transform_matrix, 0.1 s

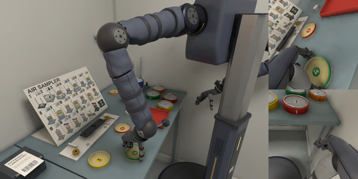R 150 -201 -13, -7 37 -93, 100 -3 -8, 96, tips 15 -12 123, 21 106 124, 4 106 125, -13 107 122, -28 104 102. L 71 459 18, 0 0 -100, -99 13 0, 82, tips 15 0 124, 24 -96 125, 6 -97 125, -10 -40 62, -21 -40 55. Camera -404 827 572, 73 -56 -40, -61 -79 -1
right matrix: 0.054 0.996 -0.068 0.150 0.928 -0.025 0.371 -0.201 0.367 -0.083 -0.926 -0.013; gripper: 0.096; thumb: 0.015 -0.012 0.123; index: 0.021 0.106 0.124; middle: 0.004 0.106 0.125; ring: -0.013 0.107 0.122; little: -0.028 0.104 0.102
left matrix: -0.134 -0.991 0.003 0.071 -0.991 0.134 -0.001 0.459 0.001 -0.004 -1.000 0.018; gripper: 0.082; thumb: 0.015 0.000 0.124; index: 0.024 -0.096 0.125; middle: 0.006 -0.097 0.125; ring: -0.010 -0.040 0.062; little: -0.021 -0.040 0.055

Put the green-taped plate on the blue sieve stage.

right matrix: 0.054 0.996 -0.068 0.150 0.928 -0.025 0.371 -0.202 0.368 -0.083 -0.926 -0.013
left matrix: -0.134 -0.991 0.004 0.071 -0.991 0.134 -0.001 0.459 0.001 -0.004 -1.000 0.019; gripper: 0.067; thumb: 0.015 -0.014 0.125; index: 0.024 -0.089 0.126; middle: 0.006 -0.090 0.125; ring: -0.010 -0.040 0.059; little: -0.021 -0.040 0.053
